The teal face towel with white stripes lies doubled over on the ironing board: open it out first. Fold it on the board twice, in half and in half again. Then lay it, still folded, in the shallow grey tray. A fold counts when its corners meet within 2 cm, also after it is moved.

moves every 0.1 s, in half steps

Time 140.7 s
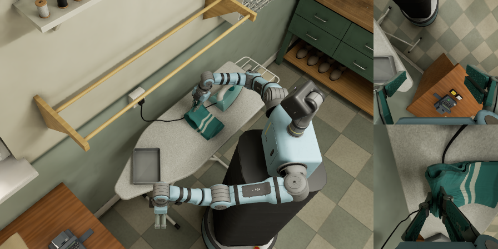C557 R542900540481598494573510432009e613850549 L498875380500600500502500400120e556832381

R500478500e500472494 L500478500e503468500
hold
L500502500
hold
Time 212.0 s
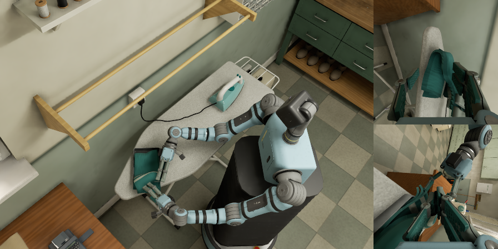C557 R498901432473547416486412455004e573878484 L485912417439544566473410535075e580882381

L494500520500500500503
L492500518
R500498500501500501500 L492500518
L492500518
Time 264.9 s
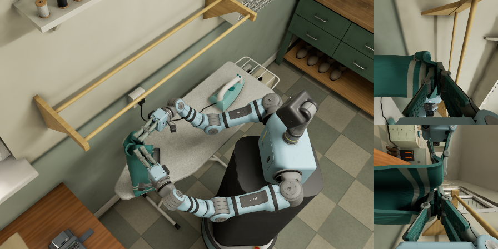C557 R475810434436493423504400506004e557854481 L477807415444499583501400499003e556845373

R503468475 L504470472
R504472469497500503500 L504474469503500503500
R504480463497500503500 L504480463
R505484459497500503500 L504484460
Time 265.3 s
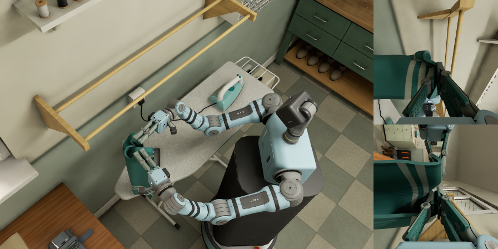C557 R475805429437490423506400508004e556851476 L477802410443497582502400498003e556842368

R505488456497500503500 L503488456503500500500
R505490459496500501500 L502490459504500502500
R503494475 L503494475
R502496490499500501500
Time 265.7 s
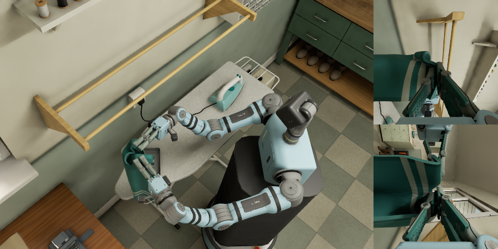C557 R476803420437488424507401510004e557850470 L478800401443495582502400496003e557840363

L500498503
hold
hold
hold
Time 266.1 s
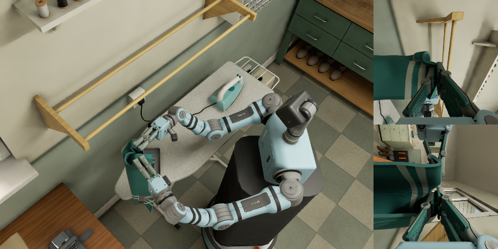C557 R476803420437487424508401510004e557850470 L478800401443496582502400496003e557840363

L501500499500500500500
hold
hold
hold
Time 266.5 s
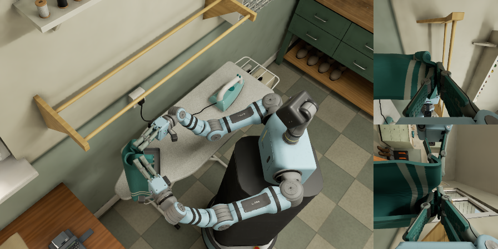C557 R476803420437487424508401510004e557850470 L478800401443496582502400496003e557840363

hold
hold
hold
hold
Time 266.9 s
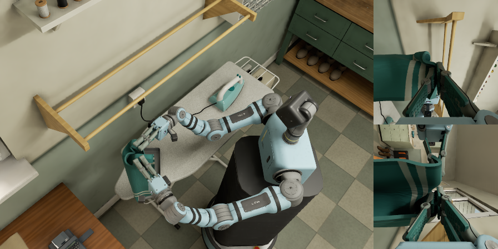C557 R476803420437487424508401510004e557850470 L478800401443496582502400496003e557840363

hold
hold
hold
hold
